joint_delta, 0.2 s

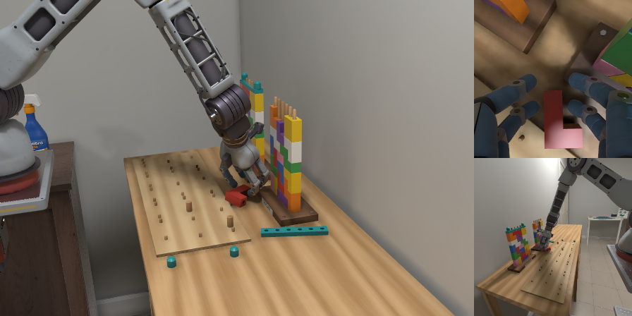R joints 19 43 109 54 32 -9, 828 -76 878, 25 37 -89, 56 -81 -17, 37, tips 19 -26 147, 18 27 147, -18 26 146, -18 -26 147. Torso joints 453. Camera 498 -1220 1386, 24 91 -35, 96 -27 -4

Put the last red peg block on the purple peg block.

R498503501508497493501i500500500m500500500r500500500
